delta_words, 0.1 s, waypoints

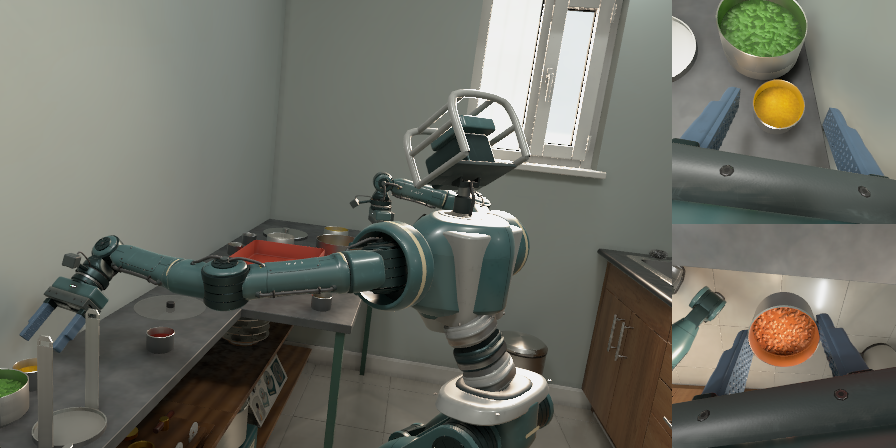R 171 395 1679, 1 100 0, -15 0 99, 59. L -509 463 939, -33 65 -68, -90 1 44, 78. Base. Camera 545, 2 20 98, 100 -10 0

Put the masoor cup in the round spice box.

R right 0 tipleft 1 close 8 L left 1 near 3 ccw 2 B500500500
